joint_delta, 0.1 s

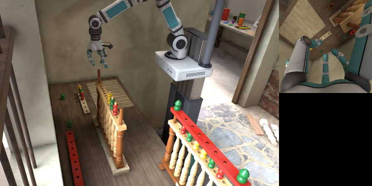R joints 7 24 98 0 59 -6, 595 -68 398, -2 1 -100, 100 -3 -2, 39, tips 0 -27 146, 113 -37 129, 16 22 146, -16 22 146, -113 -37 129. Torso joints 866. Base. Camera 890 1251 1004, -36 -77 -52, -92 38 7

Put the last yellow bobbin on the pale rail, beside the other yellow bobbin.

R543552473493490440501t500500500i499500500m501501500r500500500l500500500
